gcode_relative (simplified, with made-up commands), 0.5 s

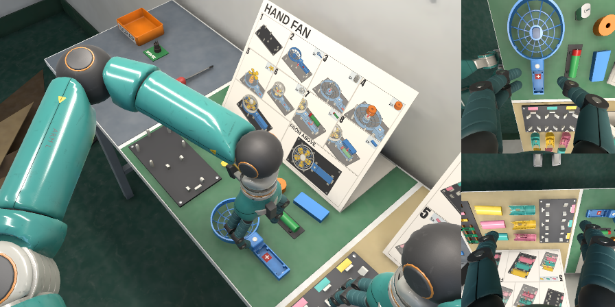R 423 -118 214, 0 0 -100, 0 100 0, 126, tips 0 -75 146, 12 74 147, -12 74 147. L 454 161 85, 0 1 -100, 99 -11 0, 58, tips 0 40 146, 12 -34 147, -12 -34 147. Base. Camera 190 -123 814, 37 49 -79, 76 -65 -5

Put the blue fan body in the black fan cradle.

T2 G91 G1 X0.3 Y-10.0 Z-24.1 A-0.2 B-0.2 C3.1 S50.0
T2 M100 (thumb) 0.0 -1.5 -0.1
T2 M100 (index) 0.0 0.2 0.1
T2 M100 (middle) 0.0 0.2 0.1
